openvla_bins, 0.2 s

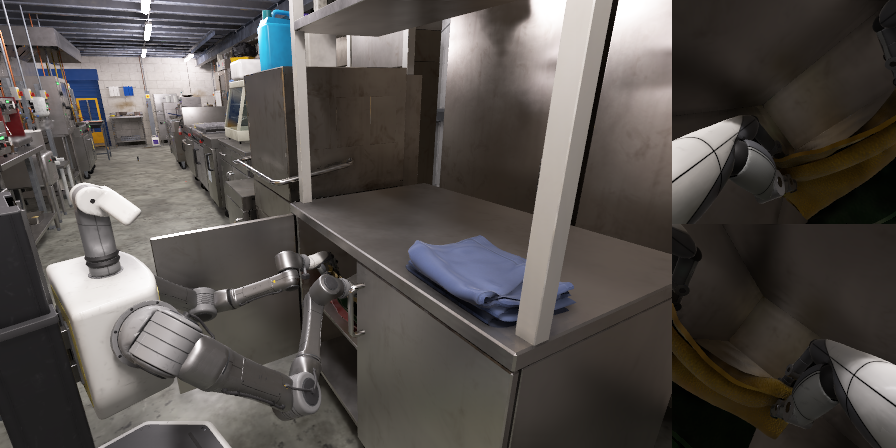R 122 254 1359, 49 64 60, 62 -73 28, 7, tips 15 32 135, 26 54 136, 4 56 138, -12 53 132. L -1 200 1526, 50 64 58, -64 72 -25, 4, tips 16 -34 135, 25 -53 136, 2 -54 136, -11 -51 131. Base. Camera 1280, -2 -95 -32

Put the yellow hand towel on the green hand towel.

143 124 141 130 135 127 0 128 128 127 128 128 128 128 128 128 128 128 128 148 123 144 129 135 130 0 128 128 128 128 128 128 128 128 128 128 128 128 128 128 128
